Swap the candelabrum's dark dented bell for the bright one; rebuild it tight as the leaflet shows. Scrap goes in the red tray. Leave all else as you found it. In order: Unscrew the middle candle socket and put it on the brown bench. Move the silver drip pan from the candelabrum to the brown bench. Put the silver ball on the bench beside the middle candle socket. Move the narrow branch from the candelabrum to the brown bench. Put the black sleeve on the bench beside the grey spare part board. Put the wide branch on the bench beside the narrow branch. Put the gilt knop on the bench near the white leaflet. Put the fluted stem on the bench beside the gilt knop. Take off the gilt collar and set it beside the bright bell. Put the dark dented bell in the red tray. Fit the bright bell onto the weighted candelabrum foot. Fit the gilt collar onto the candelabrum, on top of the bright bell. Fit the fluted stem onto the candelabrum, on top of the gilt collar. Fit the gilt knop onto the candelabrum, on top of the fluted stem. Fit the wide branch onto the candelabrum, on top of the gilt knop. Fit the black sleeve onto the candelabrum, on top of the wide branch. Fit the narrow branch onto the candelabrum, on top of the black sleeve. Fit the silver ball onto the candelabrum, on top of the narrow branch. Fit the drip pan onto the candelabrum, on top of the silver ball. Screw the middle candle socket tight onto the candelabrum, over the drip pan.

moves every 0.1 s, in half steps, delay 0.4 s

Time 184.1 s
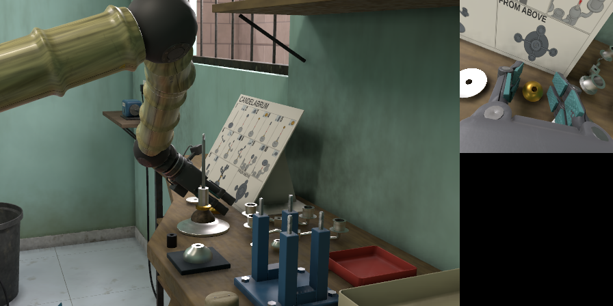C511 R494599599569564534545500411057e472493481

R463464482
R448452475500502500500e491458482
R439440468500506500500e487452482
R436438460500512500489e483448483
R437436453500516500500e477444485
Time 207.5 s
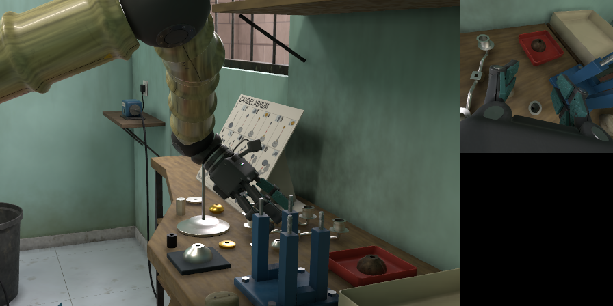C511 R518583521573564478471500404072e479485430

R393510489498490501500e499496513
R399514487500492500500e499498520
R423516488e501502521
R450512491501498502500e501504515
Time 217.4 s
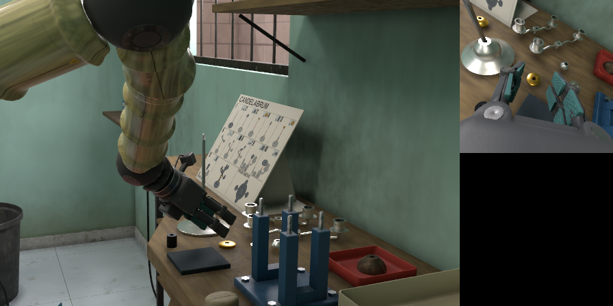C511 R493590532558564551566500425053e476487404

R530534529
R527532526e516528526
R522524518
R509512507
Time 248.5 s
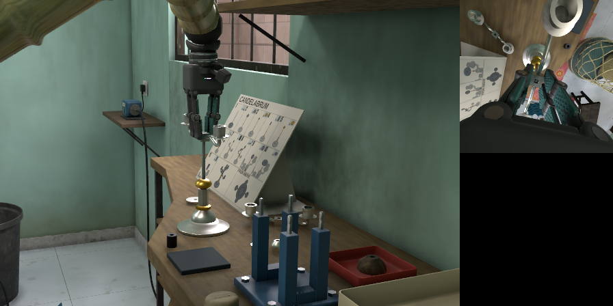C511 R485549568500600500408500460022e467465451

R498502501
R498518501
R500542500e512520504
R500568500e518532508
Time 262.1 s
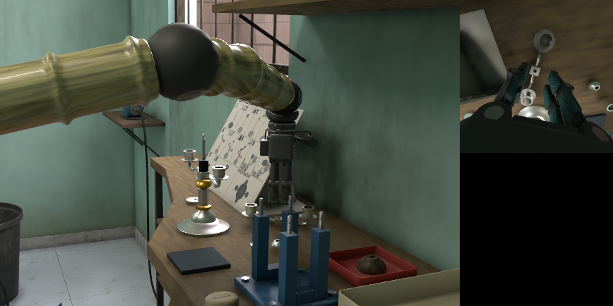C511 R530588575500600500488500401039e481507468

R498528501
R501546502
R501552502e506532504
R498548501
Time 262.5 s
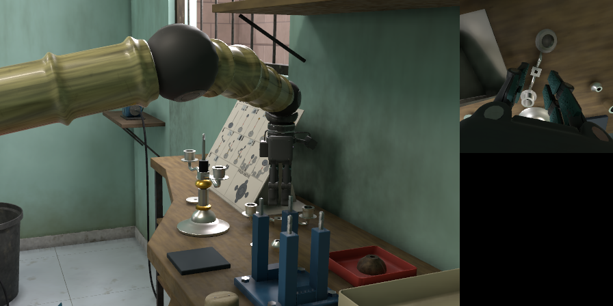C511 R530589575500600500488500401039e481507468

R500536500
R500516500
hold
hold
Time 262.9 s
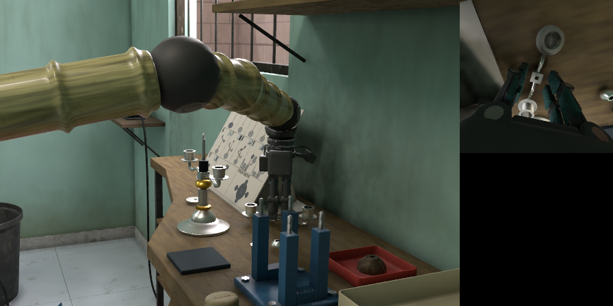C511 R530600576500600500488500401039e482513469

R500500500500500500477
hold
hold
hold
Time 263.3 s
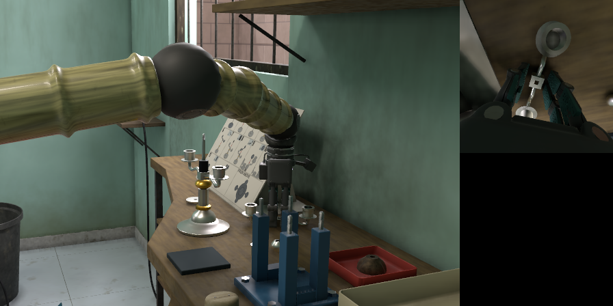C511 R530602576500600500488500401039e482514469

R500496500
R498484501500500500493
R498466501500498500504
R497436497500494500500
R492410495500490500500e496458484
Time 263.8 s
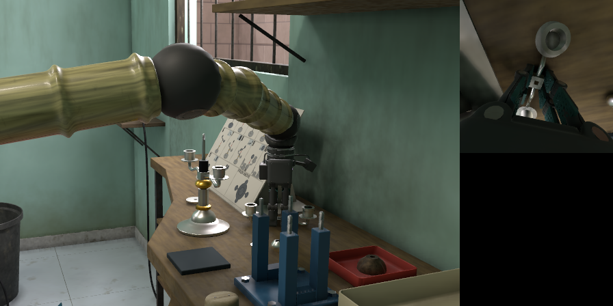C511 R530602576500600500488500401022e482514469

R483398489500484500500e496452472
R473400485500480500500e494446468
R459406475499478503500e495446457
R447414467499478503500
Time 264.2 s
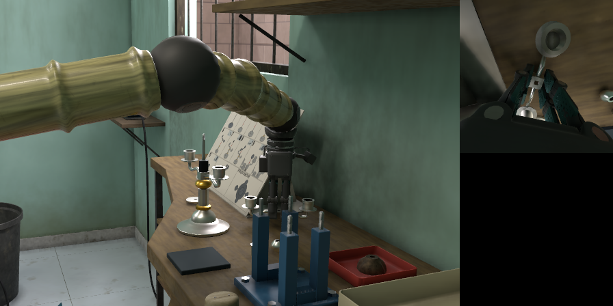C511 R530595576500600500490500400022e482510468

R438424459498476501500
R428436457498476501500
R421444455499476503500e494462432
R417450454499476503500e494470432
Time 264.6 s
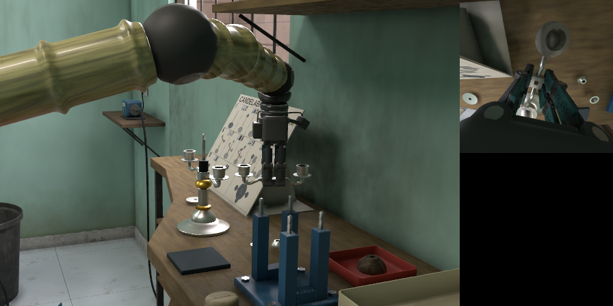C511 R524574572500600500504500400022e481499461

R415452457499478503500e490468440
R414448464499480503500e487466449
R418438475499482503500e484464463
R426428490499486503500e481460484
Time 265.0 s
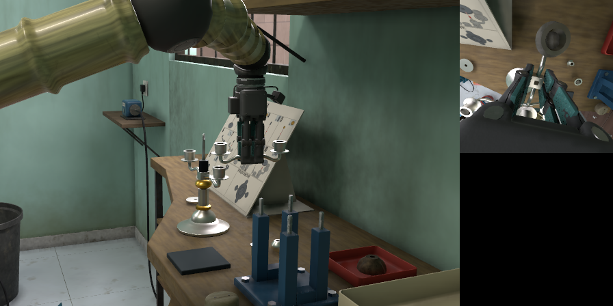C511 R510560563501600500521500402022e479487446

R445418514e479460508
R464416535e480462533
R486432552e485472551
R500462558e490486559
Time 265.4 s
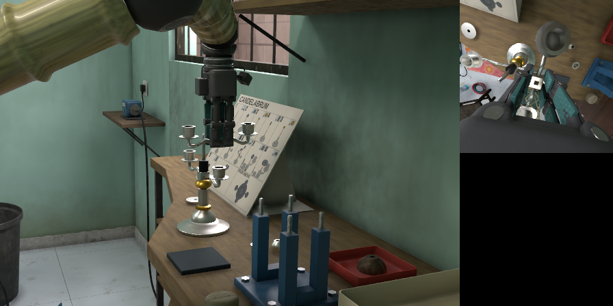C511 R492548554501600500536500407022e477480435

R508508548500498500500e501506549
R506546534e508522533
R504556518e510524515
R502546506e508518505
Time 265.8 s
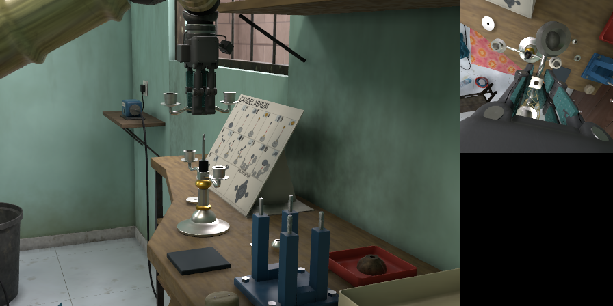C511 R484531562499600500539500408022e472472443

R500522500e506508498
hold
hold
hold
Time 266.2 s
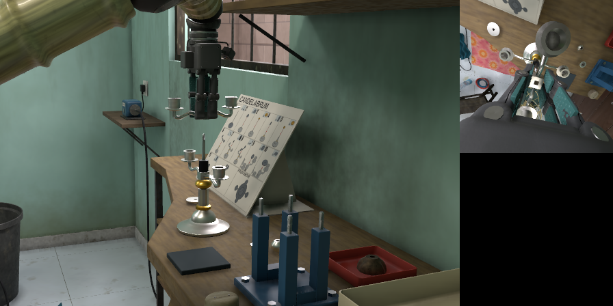C511 R485538568499600500540500408022e473475448

R498502501
R498506501
R498510501
R500510500500502500500
R500510500
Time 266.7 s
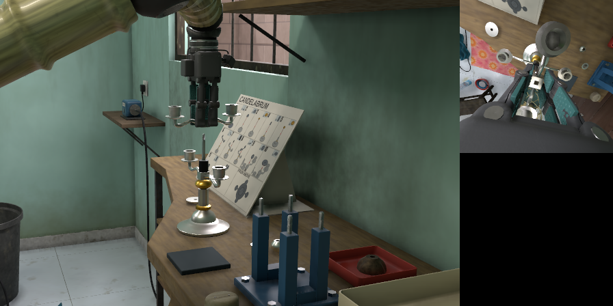C511 R485541568500600500540500408022e474476448

R500508500
R498510501
R498510501
R500510500
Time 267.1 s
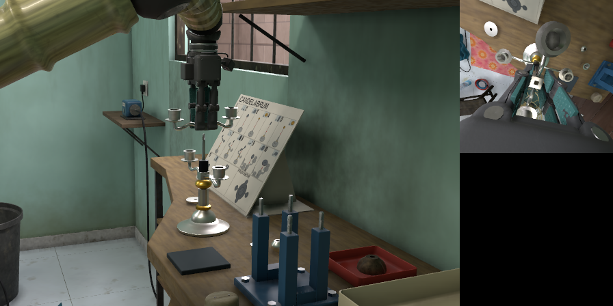C511 R485544568500600500539500408022e475477448

R500510500
R500510500
R500510500
R498510501
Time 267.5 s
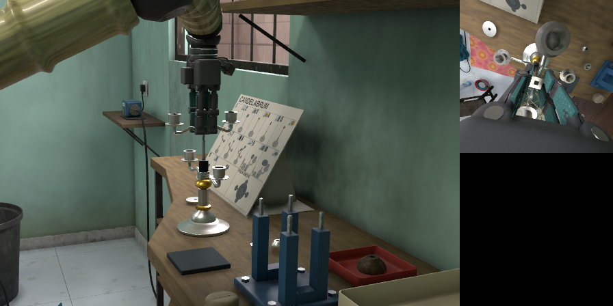C511 R485546568500600500539500408022e475478448

R497510499
R499510498e506512498
R500508500
hold
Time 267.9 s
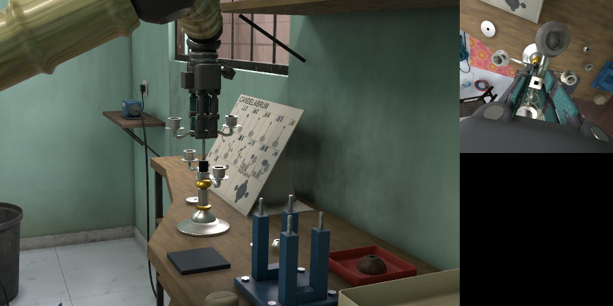C511 R485549568500600500539500408022e475479449

hold
hold
hold
R500520500
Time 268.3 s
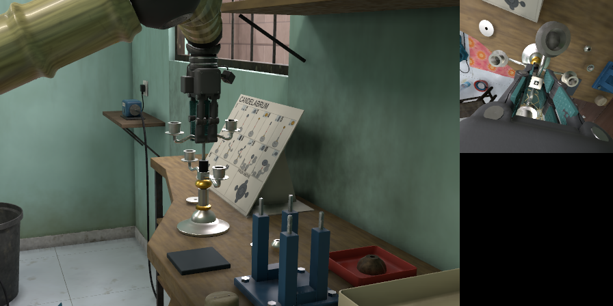C511 R485551568500600500539500408022e476480448

R500538500
R498548501
R498542501
R500526500
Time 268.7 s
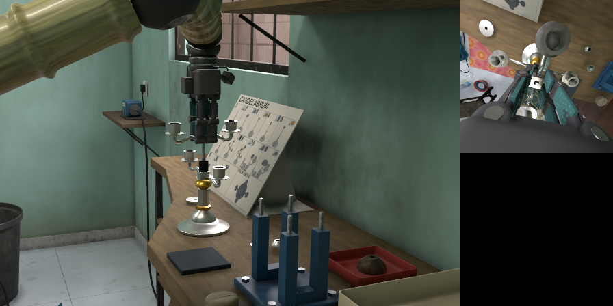C511 R485551568500600500539500408022e476480448

R500508500
hold
hold
R500502500500500500517
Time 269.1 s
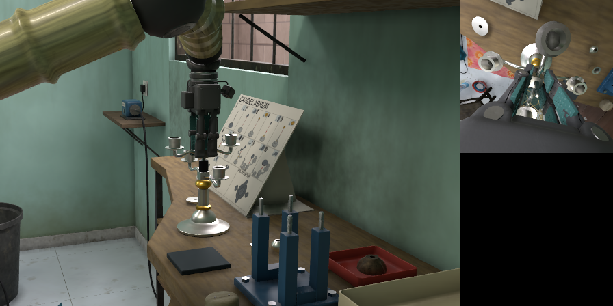C511 R485561568500600500539500408022e477484449

hold
hold
hold
R498488501e501502497
R498470501e499494496
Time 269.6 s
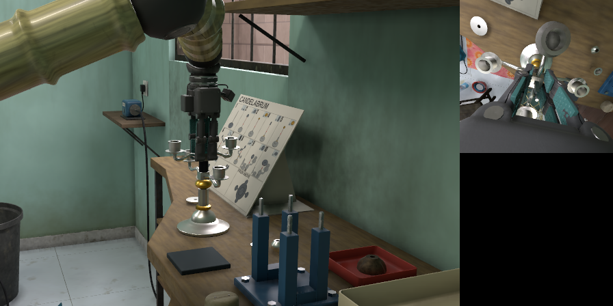C511 R485561568500600500539500408022e477484449

R500444500e492478495
R500416500e483464496
R503412490e484464487
R508432471500498500500e491474469
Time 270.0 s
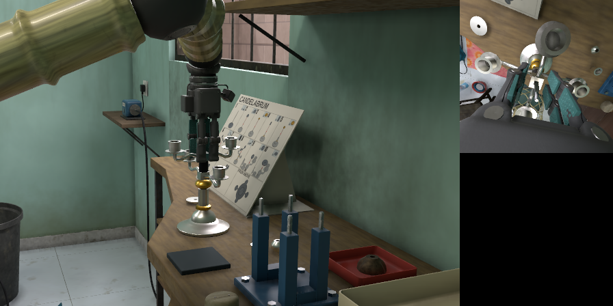C511 R485560568500600500539500408039e478484449

R519464444500496500500e499490447
R529494418498492501500e505506423
R538516407498492501503e508516414
R542530407500492500500e508524414
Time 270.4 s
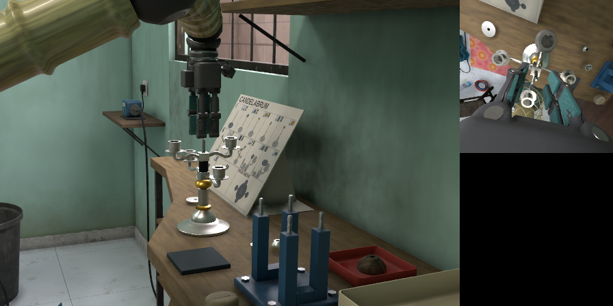C511 R485545567500600500539500408039e475478447

R545542415500490500500e508532420
R550552422498488501500e508536431
R554560433498488501500e509538445
R557568447500490500500e510542460
